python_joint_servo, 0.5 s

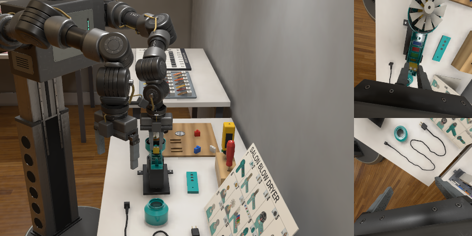R joints 110 20 -138 51 -69 39 -147, 670 -370 349, 0 0 -100, 100 -5 0, 110. L joints 92 -12 -115 61 -69 14 113, 554 -39 194, 0 0 -100, 79 61 0, 21. Torso joints 852. Base. Camera 1305 -1054 900, -50 76 -43, 83 56 2
right.servo_j([1.923, 0.349, -2.400, 0.888, -1.209, 0.689, -2.564])
right.gripper.move(0.110)
left.servo_j([1.598, -0.217, -2.006, 1.057, -1.198, 0.237, 1.971])
left.gripper.move(0.021)
torso.move(0.852)
base.move(0.000, 0.000, 0.000)

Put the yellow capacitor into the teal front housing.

right.servo_j([1.924, 0.350, -2.399, 0.891, -1.209, 0.687, -2.563])
left.servo_j([1.543, -0.226, -2.031, 1.012, -1.169, 0.212, 1.955])
left.gripper.move(0.017)
